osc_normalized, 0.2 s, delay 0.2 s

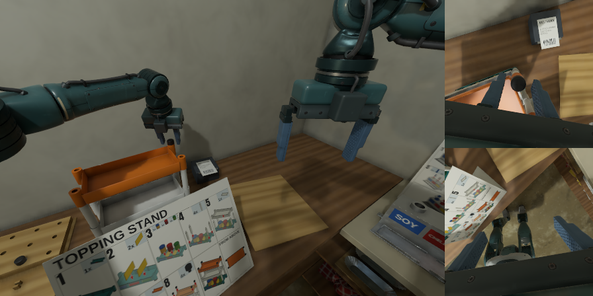R 383 -163 1264, 0 0 -100, 0 -100 0, 110. L 649 183 1145, 31 1 -95, 1 -100 -1, 43. Base. Camera 119 1 1432, 86 1 -51, 1 -100 0

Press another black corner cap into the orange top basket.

[0.000, 0.000, 0.000, 0.000, 0.000, 0.000, -1.00, -0.054, 0.193, 0.118, 0.001, 0.015, 0.015, 0.16, 0.000, 0.000, 0.000]
